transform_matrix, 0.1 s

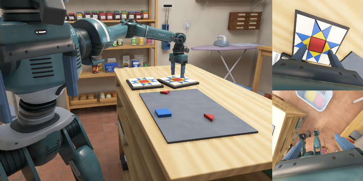R 355 -217 253, 0 0 -100, 0 -100 0, 110. L 210 746 54, 0 0 -100, 89 -46 0, 71. Base. Camera 652 -399 376, -51 79 -33, 84 54 -2
right matrix: 1.000 0.000 0.000 0.355 0.000 -1.000 0.001 -0.217 0.000 -0.001 -1.000 0.253; gripper: 0.110
left matrix: 0.459 0.888 0.004 0.210 0.888 -0.459 0.000 0.746 0.002 0.003 -1.000 0.054; gripper: 0.071
base: 0.000 0.000 0.000

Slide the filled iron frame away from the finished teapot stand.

left matrix: 0.248 0.969 0.004 0.216 0.969 -0.248 0.001 0.720 0.002 0.003 -1.000 0.071; gripper: 0.110
